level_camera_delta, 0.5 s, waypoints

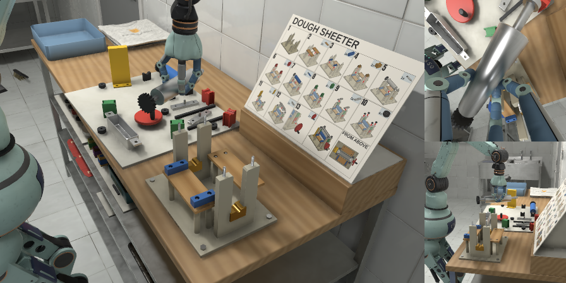R -68 439 889, -7 100 -1, 85 5 -52, 25, tips 0 -47 146, 6 5 146, -4 5 147. Base. Camera 660, 1 56 83, 100 -2 0

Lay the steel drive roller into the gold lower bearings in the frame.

R526478424491588501514t500534490i466479465m535477463 B500500500
